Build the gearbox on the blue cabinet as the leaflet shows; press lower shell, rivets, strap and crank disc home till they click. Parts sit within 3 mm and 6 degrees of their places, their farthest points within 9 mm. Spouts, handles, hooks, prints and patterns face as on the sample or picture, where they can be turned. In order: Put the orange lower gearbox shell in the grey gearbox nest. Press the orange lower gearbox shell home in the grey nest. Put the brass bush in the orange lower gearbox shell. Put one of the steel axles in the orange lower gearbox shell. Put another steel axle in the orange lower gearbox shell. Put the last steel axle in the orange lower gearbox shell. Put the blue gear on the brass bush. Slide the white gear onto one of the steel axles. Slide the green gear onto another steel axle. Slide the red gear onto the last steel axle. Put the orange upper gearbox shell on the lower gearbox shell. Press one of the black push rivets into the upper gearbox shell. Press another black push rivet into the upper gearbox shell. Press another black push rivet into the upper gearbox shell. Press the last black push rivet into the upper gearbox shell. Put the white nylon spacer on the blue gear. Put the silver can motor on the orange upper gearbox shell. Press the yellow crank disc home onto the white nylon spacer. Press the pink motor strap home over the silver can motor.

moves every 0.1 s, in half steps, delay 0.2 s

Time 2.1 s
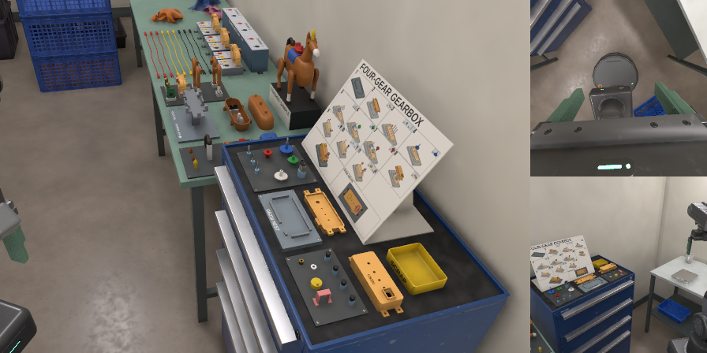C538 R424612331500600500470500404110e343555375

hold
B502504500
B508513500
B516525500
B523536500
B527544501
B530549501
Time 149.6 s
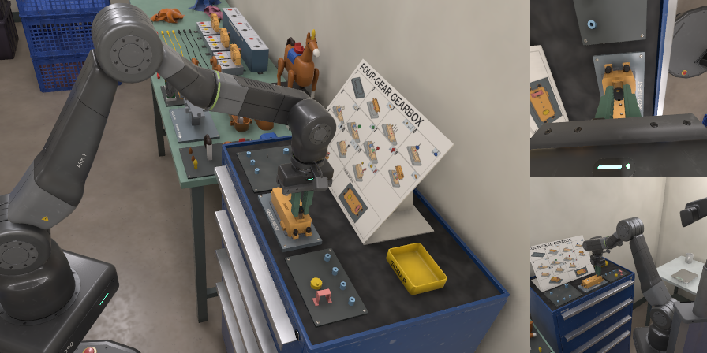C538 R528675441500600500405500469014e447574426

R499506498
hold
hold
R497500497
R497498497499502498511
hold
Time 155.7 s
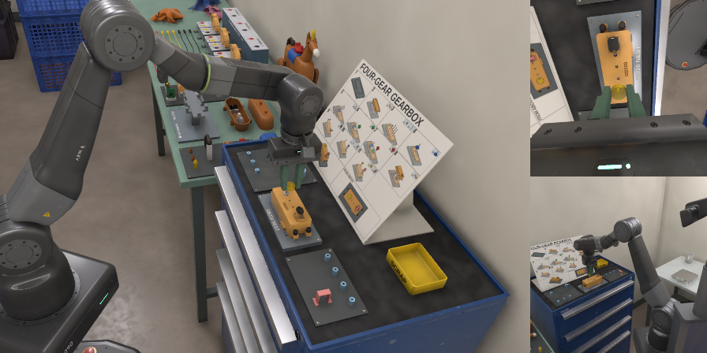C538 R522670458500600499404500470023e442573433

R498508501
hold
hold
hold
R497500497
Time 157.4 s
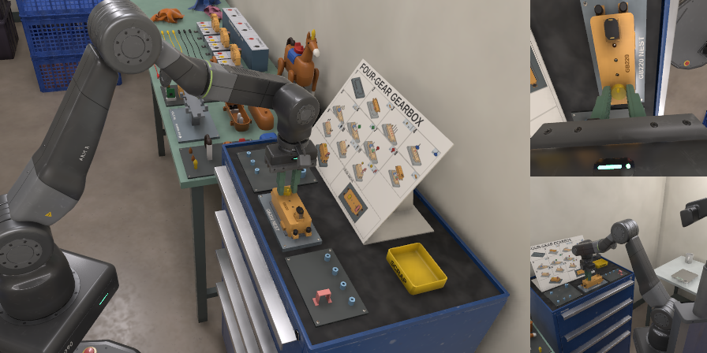C538 R522677460500600500405500469023e444574435

R497528499
hold
hold
R497514499
R497500499499500503511
R497498499
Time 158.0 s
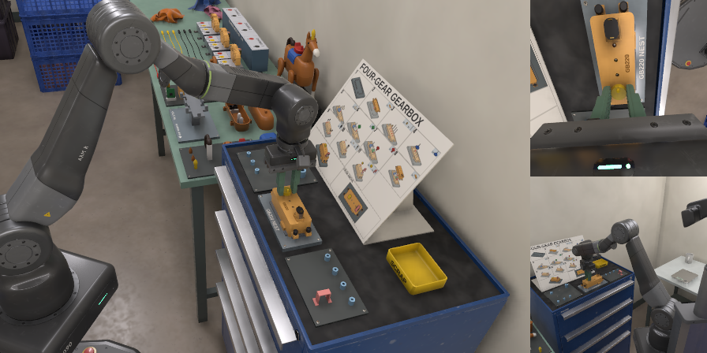C538 R522677460501600501405501469023e444575435

hold
hold
hold
hold
hold
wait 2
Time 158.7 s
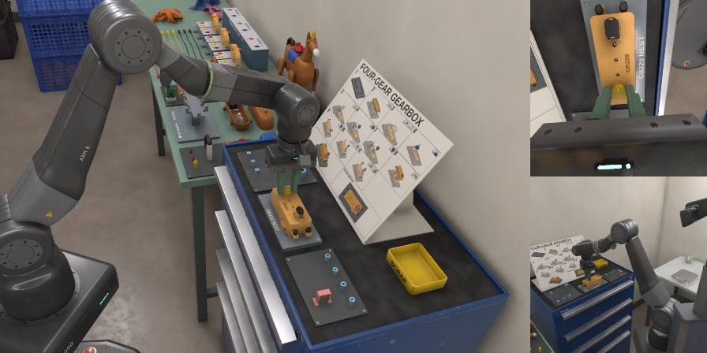C538 R522677461500600500405500469023e444575435

hold
R498484494
R502472487
R508470461
R514474434
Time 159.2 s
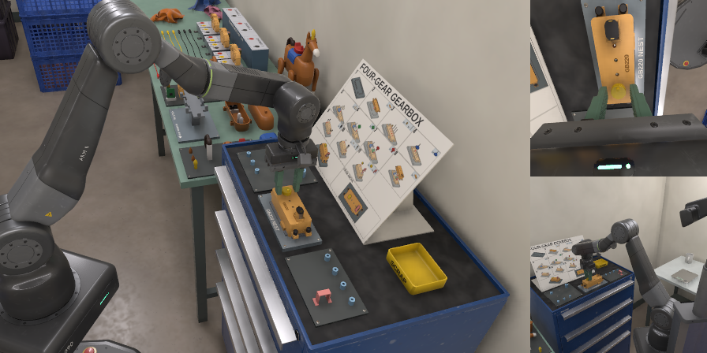C538 R522675460500600500405500469034e444574434

R519484411
R522494402500500500505
R524500401
R522500402
R522498402
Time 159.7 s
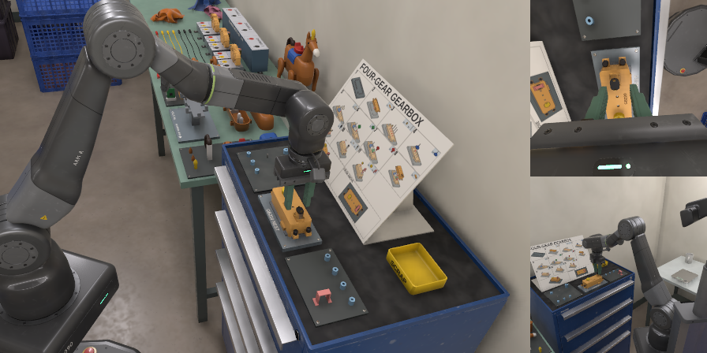C538 R527671439500600501405500469035e444572426

R521498400
R523498399
R522500402
R521506404
R518514409
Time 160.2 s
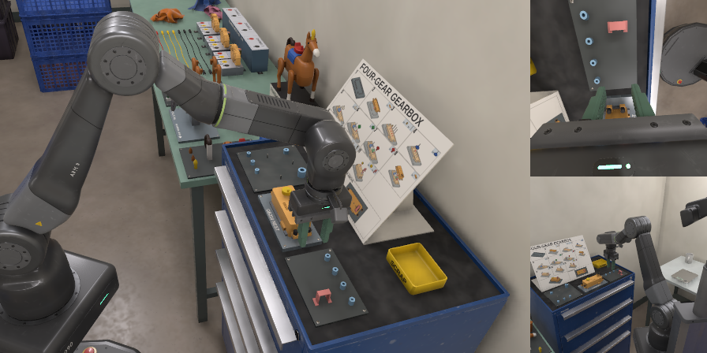C538 R534671412500600501405500469039e449573415

R514530430
R509538453
R504536475
R499526492
R497514499
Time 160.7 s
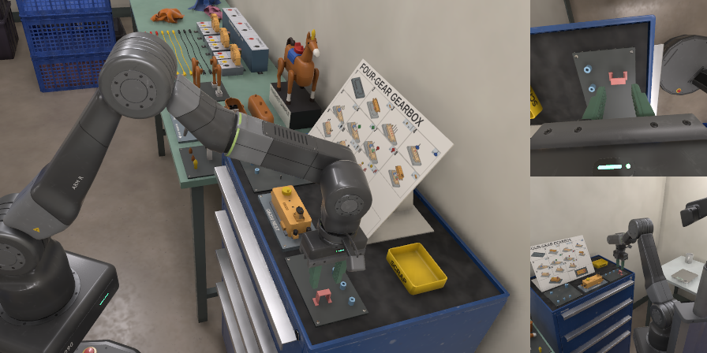C538 R538678393500600501405500469039e456577406

R498506501
hold
hold
hold
R499508498499504498500
R499518498499506498500
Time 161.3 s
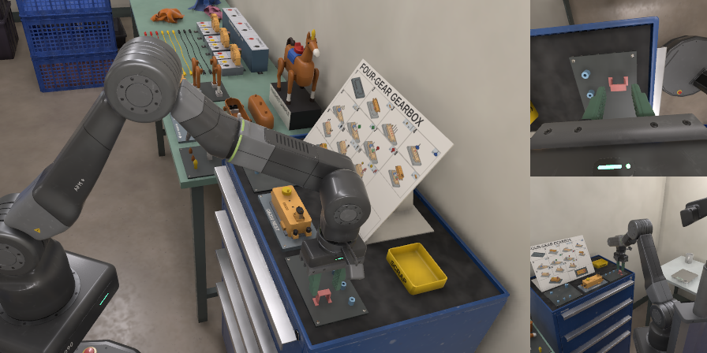C538 R538681393500600500405500469039e458579406

R497528499500504500500
R497532499
R497524499
R497514499
R497506499
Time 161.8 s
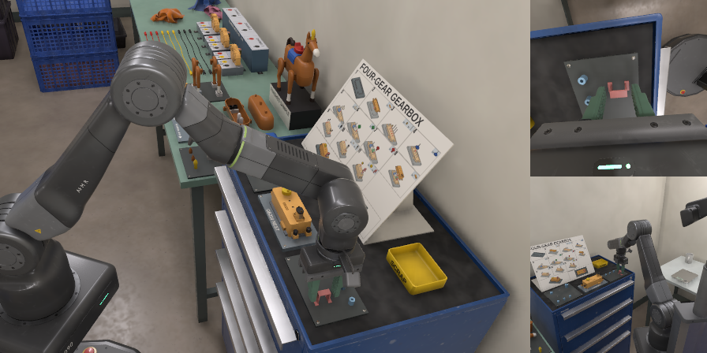C538 R539687393500600500404500472039e460581406

hold
hold
R498498501500500500461
hold
hold
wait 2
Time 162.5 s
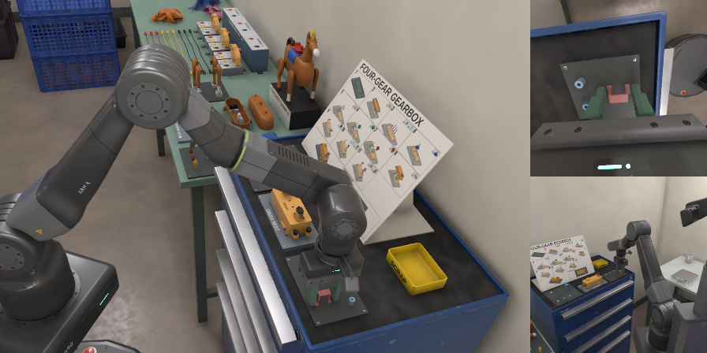C538 R539689393500600500404500472039e461582406

hold
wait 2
R498484501
R496470506
R491458528
R486452553
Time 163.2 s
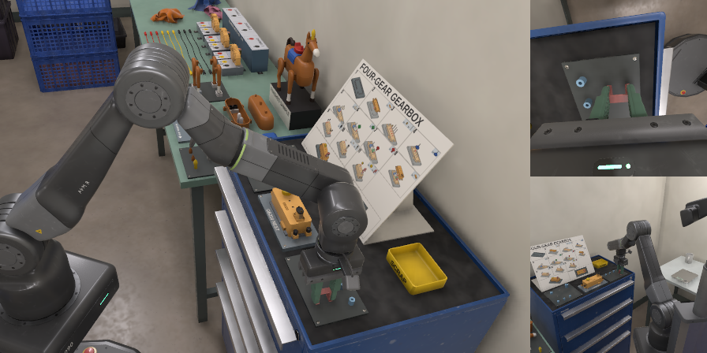C538 R539687393500600500404500472025e460581406

R483456573500498500500
R478466585
R478468590
R478468590500498500500
R477470588
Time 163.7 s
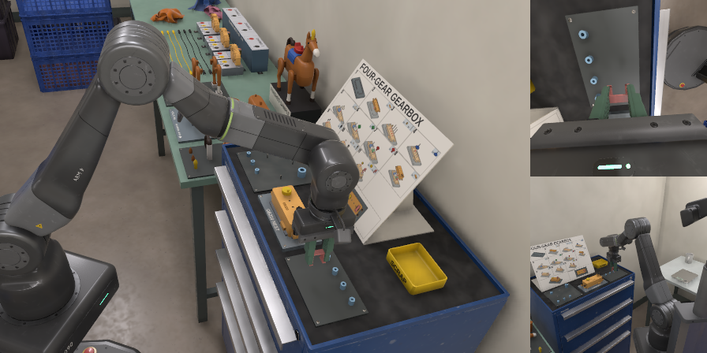C538 R535677411500600500404500471025e453576413

R477472588
R479474581502498499500
R481480570
R486502547
R491522528
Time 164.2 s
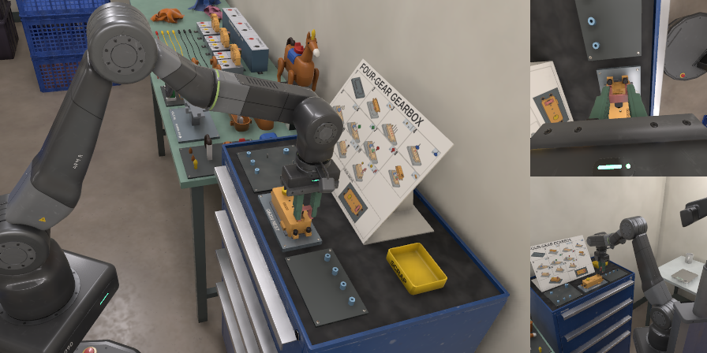C538 R529669435501600500405500469025e446572422

R496528512
R497522503
R497512499
R497504499
hold
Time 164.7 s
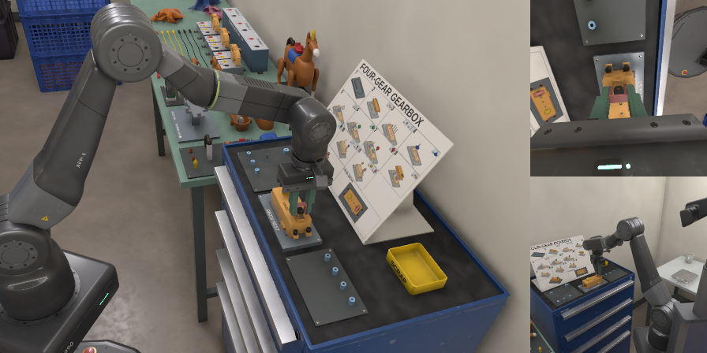C538 R528674441500600500405500470025e446573426

R497500497
hold
hold
R497500499501498496500
R496502499504498492500
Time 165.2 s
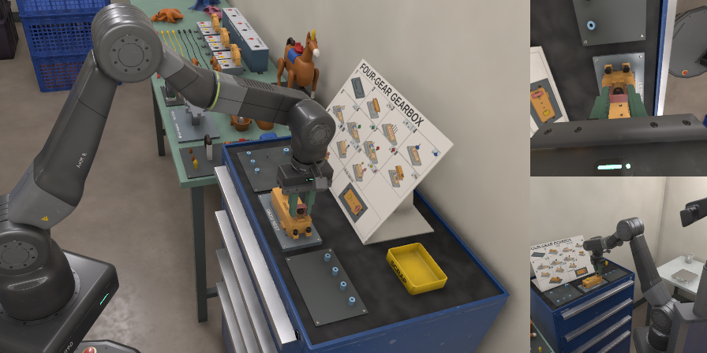C538 R528675440500600500405500469025e447574426

R495504497
R497504499501500497500
R500504500
R502500499
R499502498497500505500
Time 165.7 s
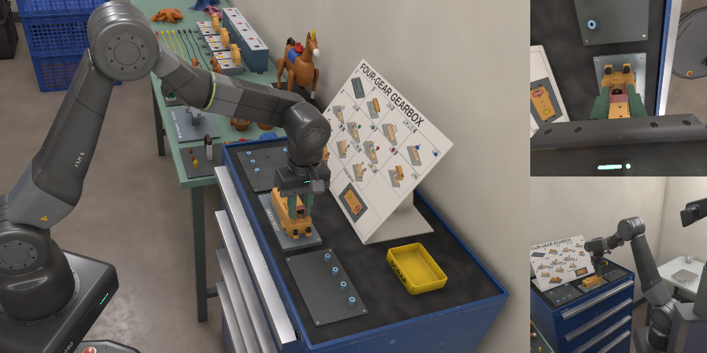C538 R528676440504600501405504469025e446573426

R496500499496500508500
hold
hold
R497498497
hold
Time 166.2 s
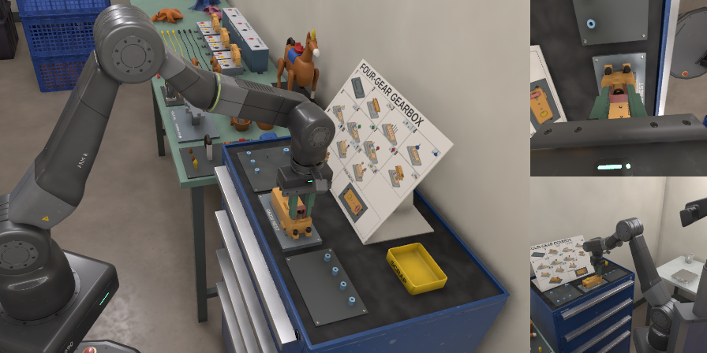C538 R528677441501600500405500469025e447574427

hold
hold
R497508499
R497518499
R497522499
R497528499
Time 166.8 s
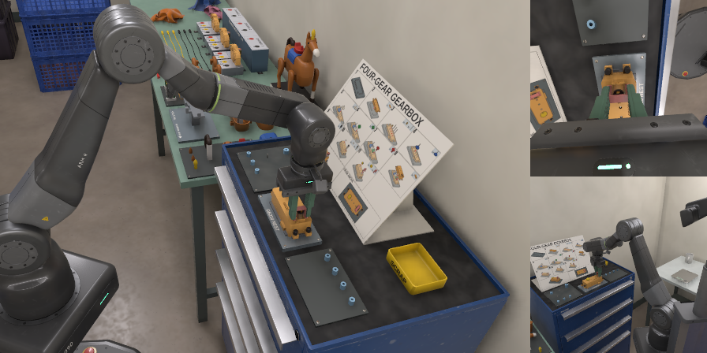C538 R528677440501600500405501469025e448574427

hold
hold
R497514499
R497500499501500502511
R497498497
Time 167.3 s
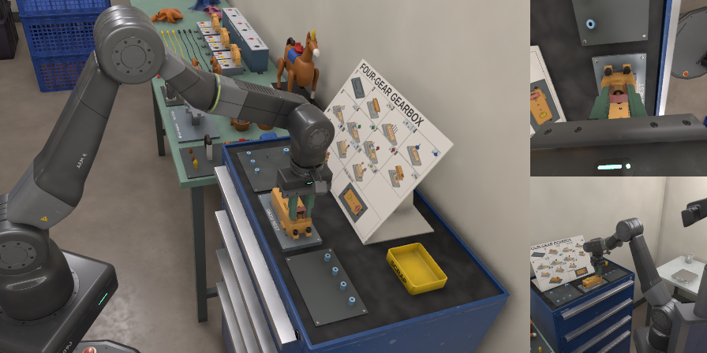C538 R528678441501600500405501468025e448575427

hold
R496498499499500498500
hold
R497496499
hold
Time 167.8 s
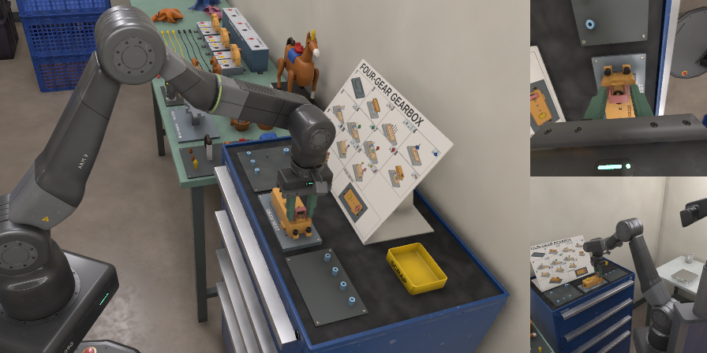C538 R528678440500600500405500468036e448574427

hold
hold
R497484499
R496464499500500500540
R488436502500500500540
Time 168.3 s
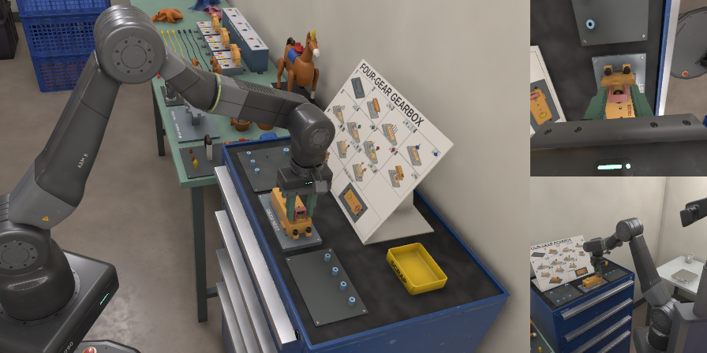C538 R528677440500600500405500468036e448574427

R479416507500502500540
R461414517500502500540
R445424525500500500540
R442440528500500500538
R451456523
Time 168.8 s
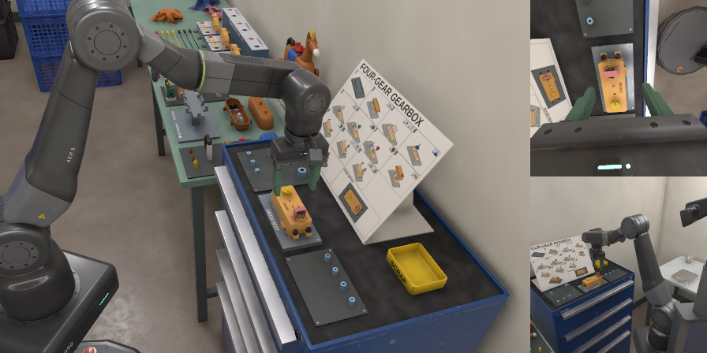C538 R522658443501600500405500469080e439569425

R465472514
R477484508
R490492501
hold
hold
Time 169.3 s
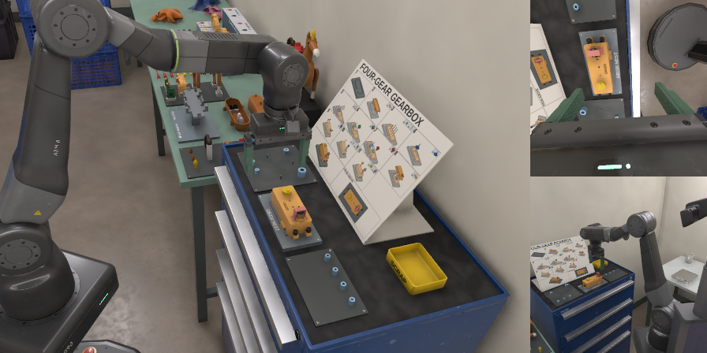C538 R512650448500600500405500469110e428563423

hold
R497498499
hold
hold
hold
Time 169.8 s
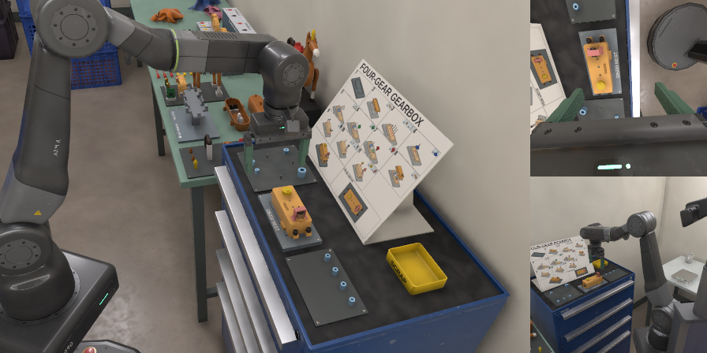C538 R513649448500600500405500469110e427563423

hold
hold
hold
hold
hold
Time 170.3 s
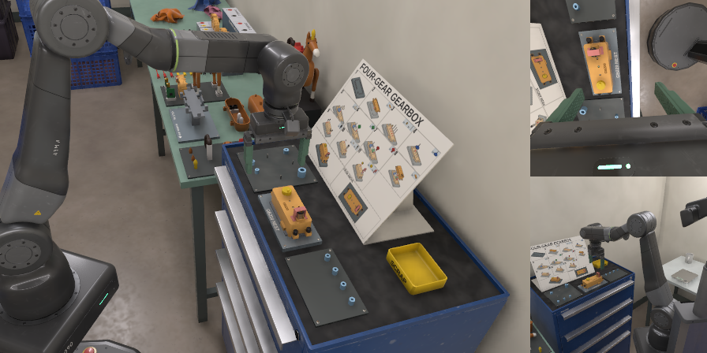C538 R512649448500600500405500469110e427563423

done
